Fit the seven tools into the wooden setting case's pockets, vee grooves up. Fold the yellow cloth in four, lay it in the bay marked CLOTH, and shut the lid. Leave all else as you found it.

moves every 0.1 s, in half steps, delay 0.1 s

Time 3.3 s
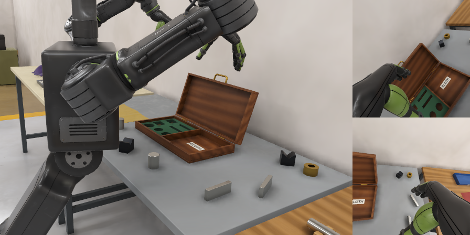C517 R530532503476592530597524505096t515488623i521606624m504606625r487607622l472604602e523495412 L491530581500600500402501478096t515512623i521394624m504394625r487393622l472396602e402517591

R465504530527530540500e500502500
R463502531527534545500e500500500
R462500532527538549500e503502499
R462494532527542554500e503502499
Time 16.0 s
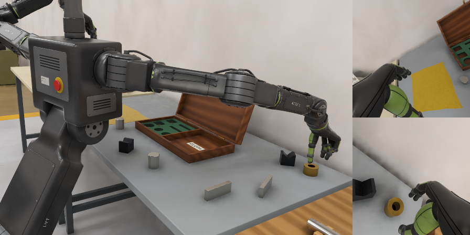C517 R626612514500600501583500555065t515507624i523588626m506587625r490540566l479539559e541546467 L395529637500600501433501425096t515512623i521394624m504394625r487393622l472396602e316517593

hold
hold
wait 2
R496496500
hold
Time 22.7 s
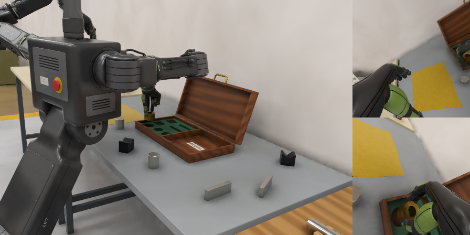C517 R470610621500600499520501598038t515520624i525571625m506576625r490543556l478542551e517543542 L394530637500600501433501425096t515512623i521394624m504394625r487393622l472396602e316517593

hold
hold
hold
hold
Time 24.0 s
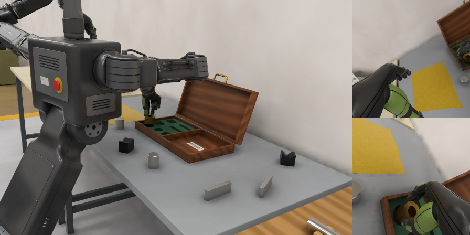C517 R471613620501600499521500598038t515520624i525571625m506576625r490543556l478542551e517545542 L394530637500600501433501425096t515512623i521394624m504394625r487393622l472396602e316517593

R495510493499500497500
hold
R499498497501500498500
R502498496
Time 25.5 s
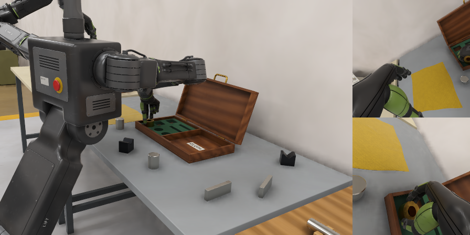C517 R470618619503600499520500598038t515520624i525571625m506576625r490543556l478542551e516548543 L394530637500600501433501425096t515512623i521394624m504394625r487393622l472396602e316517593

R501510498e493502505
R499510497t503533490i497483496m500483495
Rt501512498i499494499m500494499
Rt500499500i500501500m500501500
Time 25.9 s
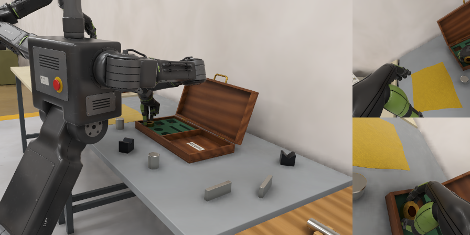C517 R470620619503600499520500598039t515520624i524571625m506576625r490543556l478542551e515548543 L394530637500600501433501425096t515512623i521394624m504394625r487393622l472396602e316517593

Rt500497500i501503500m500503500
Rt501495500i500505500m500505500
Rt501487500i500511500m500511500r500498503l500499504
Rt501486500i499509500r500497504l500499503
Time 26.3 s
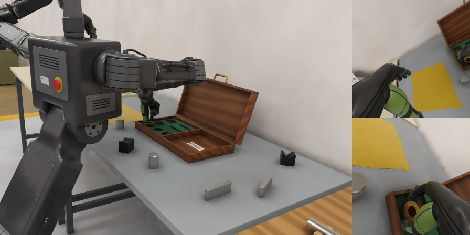C517 R470621619503600499520500598044t515518624i525575625m506580626r490543556l478542551e515549543 L394530637500600501433501425096t515512623i521394624m504394625r487393622l472396602e316517593

Rt501486500m500503500r500498507l501498506
Rt502487500m500496500l500499503
R496500494t502487500r500500504l500500503
Rt503487500r500500502l500500502
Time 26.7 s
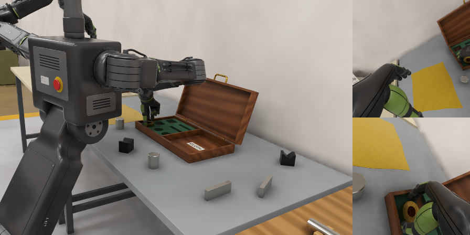C517 R470620620503600499520500598056t513514624i524583625m506586626r490540563l478540556e515548543 L394530637500600501433501425096t515512623i521394624m504394625r487393622l472396602e316517593

Rt504487499r500500502
Rr500500502
Rt505487499l501500501
hold
Rt505486500
Rt505486500
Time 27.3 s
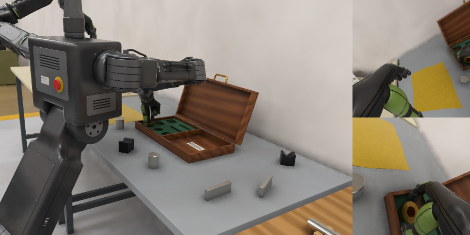C517 R471620620504600499520500598057t513511624i524584625m506584626r490540566l479540559e515548543 L394530637500600501433500425096t515512623i521394624m504394625r487393622l472396602e316517593

Rt506486500
hold
R494496490
R494480490t507486499
R495460487499500502500t504496500i500494500m500494500
R506446470499496502500t502507500i500488500m500488500
R527448451500492500500t498511500i500488500m500487500
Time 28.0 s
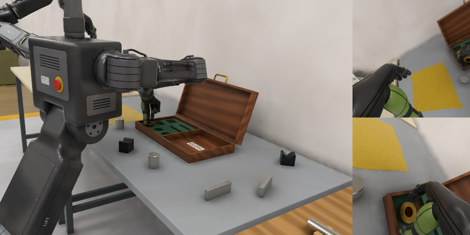C517 R470615618503600499519500598061t518505624i524581625m506581626r490540566l479540559e518544541 L394530637500600501433501425096t515512623i521394624m504394625r487393622l472396602e316517593

R543468427499488502500t498511500i500495500m500494500e560470443
R553488412499486502500t499511500i500496500m500496500e563478426
R554498404499484502500t500504500i500497500m500497499e561486417
R553500403500484500500t501516497i499489498m500490497r500500498l500500499e560488407
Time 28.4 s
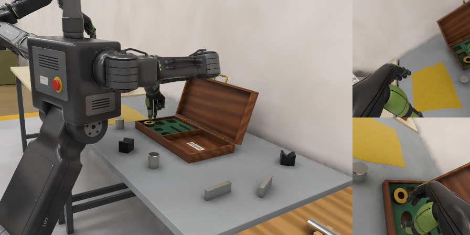C517 R477609605503600499512500599038t515518624i524572626m506571626r490540566l479540559e528540530 L394530637500600501433501425096t515512623i521394624m504394625r487393622l472396602e316517593

R552500405500484500500t500503499i500498499m500498499r500499500l500499501e554490400
R552500405499484502500t501516496i499493498m500494498r500500498l500500499e546486393
R552498405499484502500t499496501i500505501m500505501r500500501l500500501e538484387
R553498403497482501500
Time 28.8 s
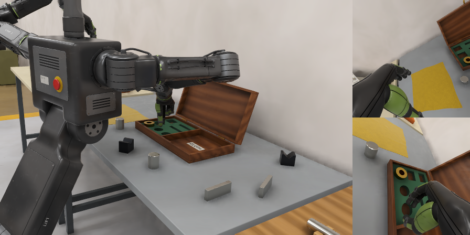C517 R488610584502600500499500600022t516528623i523565624m506565624r490540565l479539559e539538508 L394530637500600501433501425096t515512623i521394624m504394625r487393622l472396602e316517593

R554500404498482499500t499492502
R554500404500484500500m500502501
R553500403499484502500
R553498403497484501500e484500367
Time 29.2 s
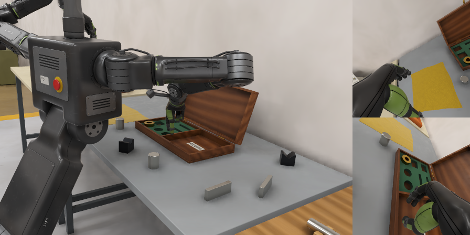C517 R499610563502600500487500599030t515524624i523569625m506569625r490540566l479539560e543535480 L394530637500600501433501425096t515512623i521394624m504394625r487393622l472396602e316517594

R553498403497484501500e470520362
R553500403499482502500e456528364
R554500404500482500500e446528375
R553500406498482499500
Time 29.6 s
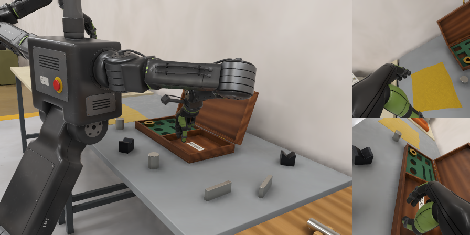C517 R510610543501600500475500597030t515524624i523569625m506570625r490540566l479539560e536538450 L394529637500600501433501425096t515512623i521394624m504394625r487393622l472396602e316518594

R552500405497482501500
R553498406497482501500
R552498405499482502500
R552500405500482500500
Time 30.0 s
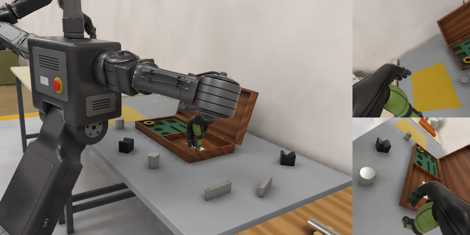C517 R521610522501600500463500593030t515524624i523569625m506569625r490540566l479539560e522544429 L394529637500600501433501425096t515512623i521394624m504394625r487393622l472396602e316518594

R553500406498482499500
R553500406497482501500
R553500406497482501500e467514477
R555500407497482501500e475514483
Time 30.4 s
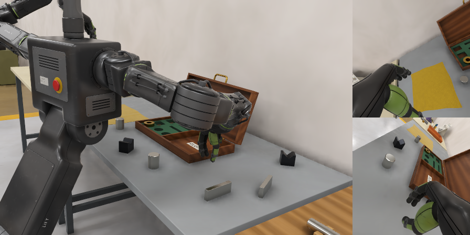C517 R531610501500600501452499588030t515524624i523569625m506569625r490540566l479539560e510546419 L394529636500600501433501425096t515512623i521394624m504394625r487393622l472396602e316518594

R553500412497484501500
R546500420497486501500
R534500441496488500500
R522500464496492498500
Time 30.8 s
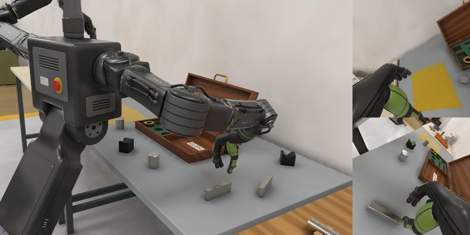C517 R541610482499600501442499581030t515524624i523569625m506569625r490540566l479539560e505548416 L394529636500600501433501425096t515512623i521394624m504394625r487393622l472396602e316518594

R512500484498496499500
hold
hold
R499498502
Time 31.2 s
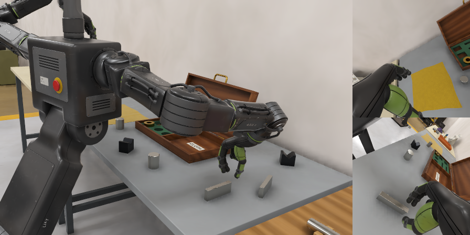C517 R544610477500600501439499579030t515524624i523569625m506569625r490540566l479539560e505548416 L394529636500600501433501425096t515512623i521394624m504394625r487393622l472396602e316518594

R496500500
R483508494
R469516487
R461524483
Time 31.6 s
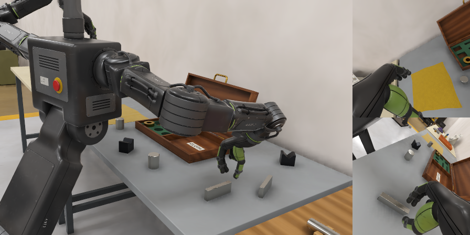C517 R542611476500600500439500579030t515524624i523569625m506569625r490540566l479539560e503548414 L394529636500600501433501425096t515512623i521394624m504394625r487393622l472396602e316518594

R461528485t500506500i500495500m500494500e468512484
R474532489t500512500i500489500m500488500
R490534497i500489500
R500530500t501509498i500495499m500495498r500500499l500500499
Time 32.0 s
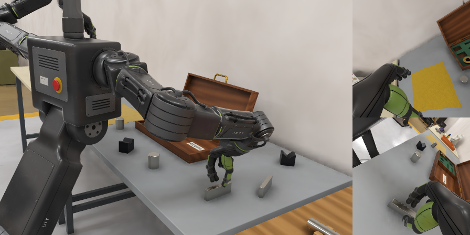C517 R535617473500600500439500579020t515529624i523565625m506564626r490540566l479539560e498550412 L394529636500600501433501425096t515512623i521394624m504394625r487393622l472396602e316517594

R503524499t503523491i498489496m499491496r500500497l500500497
R506522496t505534483i497484493m499486494l501500497
Rt504532483i497483493m499486495r500500497
Rt504531483r500500497l501501498
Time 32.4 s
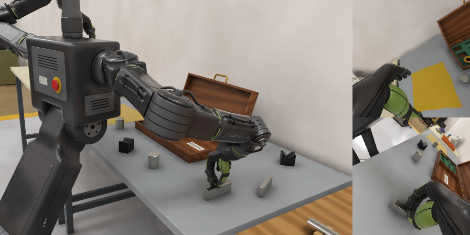C517 R534619474500600501439499579000t516542622i523557624m506551620r490540564l479539557e499550412 L393530637501600501433501425096t515512623i521394624m504394625r487393622l472396602e316517594

Rt504527485i498485494m499495498l501500498
Rt503521489i499488496m500499499r500500497l500500498
Rt502514494i499492498m500502501r500500497l500500498
Rt501508496i500495498m501505502l500500498
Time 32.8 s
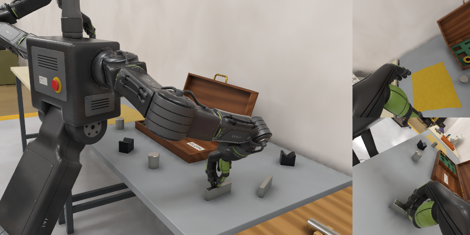C517 R534619474499600501440499580000t516543622i523557624m505547620r490540561l479540555e499550413 L394530637500600501433501425096t515512623i521394624m504394625r487393622l472396602e316517594

Rt500504498i500497499m501505503r500501497l500501498
Rt500502499i500498500m501505503l500501498
Rt500503499i499497500m500504502
R504516496t500510496i499494499m500501501r499501499l500501499
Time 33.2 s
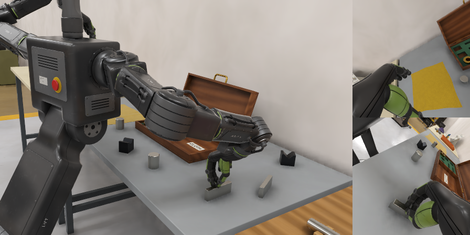C517 R535619474499600501439499580000t517543622i523557624m506550621r490541557l479541552e499550413 L394530637500600501433501425096t515512623i521394624m504394625r487393622l472396602e316517594

R504500496t501511495i499494498
R504478500t501512495i499493498m500499500r500502499
R501450521498506499500t501510496m500499500
R493434546498514499500i499494498m500498499
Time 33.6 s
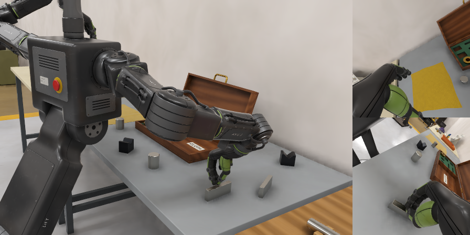C517 R535616474500600500440500580000t517546620i523555624m506551622r490542556l478542551e498549412 L394529636500600501433501425096t515512623i521394624m504394625r487393622l472396602e316517594

R486450573500524500500t500507498m500498500
R482474594500532500500t498490504i501502501m501506503r500498510l501498508e520498510
R482490603500534500500i501502502e531500518
R483496606500534500500
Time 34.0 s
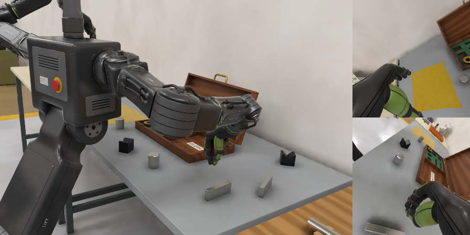C517 R532607491500600499456501590000t516543622i523556624m506554623r491541561l479540555e500548413 L394529636500600501433501425096t515512623i521394624m504394625r487393622l472396602e316517594

R483496606501536498500m500502501
R481496605501536498500
R486496582503528499500
R493498541
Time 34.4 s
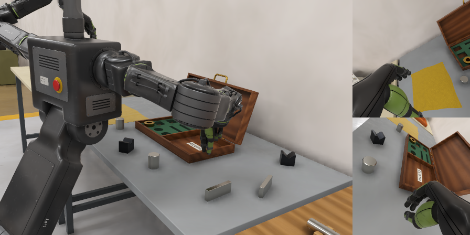C517 R529607513500600499480501598005t515537624i524557626m507557625r490541566l479540559e511545420 L394529636500600501433501425096t515512623i521394624m504394625r487393622l472396602e316517594

hold
hold
R507500481500494500500t500497500i500503499m500503500
R516502459500486500500t500488500i500512499m500512500
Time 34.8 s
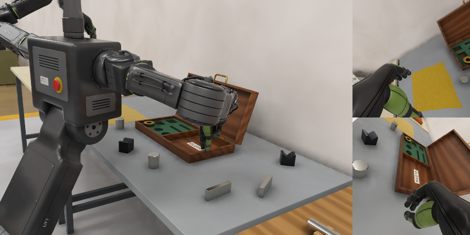C517 R529607514500600500482500598006t515536624i524557626m506558625r490541566l479540559e514545421 L394529637500600501433501425096t515512623i521394624m504394625r487393622l472396602e316517594

R527506433500476500500t500488500i500512500
R535508412500468500500
R537508402500464500500e465512476
R538508401500464500500e476514486
